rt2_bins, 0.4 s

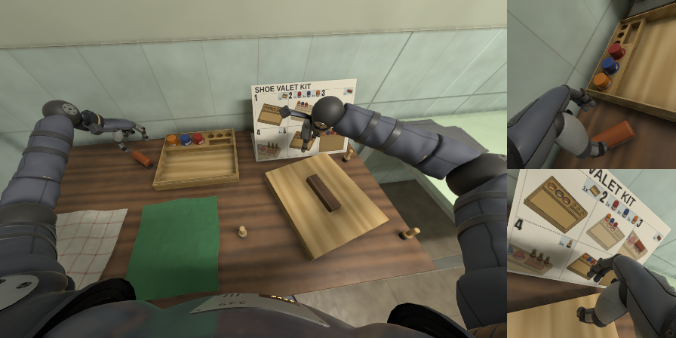R 598 -149 154, 0 0 -100, 99 -17 0, 55, tips 15 12 124, 24 82 125, 6 82 125, -10 40 66, -22 39 59. L 592 515 108, 0 0 -100, -89 46 0, 64, tips 15 -7 125, 24 -86 125, 6 -86 125, -10 -39 65, -22 -39 59. Base. Head 4 52. Camera 125 6 585, 61 4 -79, 7 -100 0

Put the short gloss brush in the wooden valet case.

0 128 128 128 128 128 128 109 128 128 128 128 128 128 128 128 128 128 128 128 128 128 128 122 136 118 128 127 123 84 128 128 128 128 128 128 128 128 128 128 127 129 129 128 129 128 128 128 128 128
